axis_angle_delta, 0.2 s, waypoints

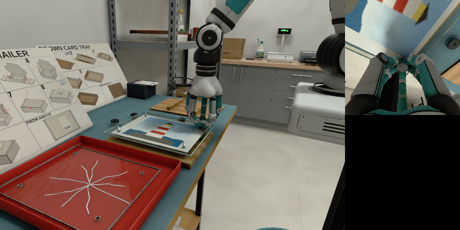R 403 172 60, 0 0 -100, -30 -95 0, 20, tips 0 -18 145, 16 -5 145, 11 15 145, -11 15 145, -17 -6 145. Base. Camera 168 779 315, 46 -82 -34, -87 -50 3

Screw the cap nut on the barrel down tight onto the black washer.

position: 0.0 0.0 0.1; rotation: 0.00 0.00 -1.00 25.0; gripper: 0.6; thumb: 0.0 0.6 -0.3; index: -0.9 0.3 -0.5; middle: -0.8 -0.8 -0.6; ring: 0.6 -0.9 -0.6; little: 1.0 0.5 -0.6
